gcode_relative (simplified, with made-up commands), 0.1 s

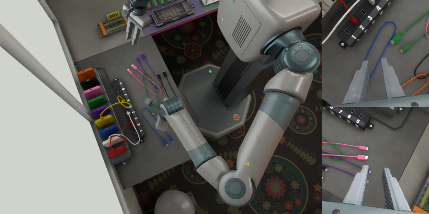R 460 -273 171, 33 12 -94, 34 -94 0, 30. L 504 138 114, 15 -13 -98, -66 -75 0, 25. Base. Camera 609 388 1226, -12 -27 -96, -91 42 0

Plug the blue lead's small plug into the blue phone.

T2 G91 G1 X0.7 Y11.3 Z1.1 A0.9 B0.5 C-3.8 S24.7
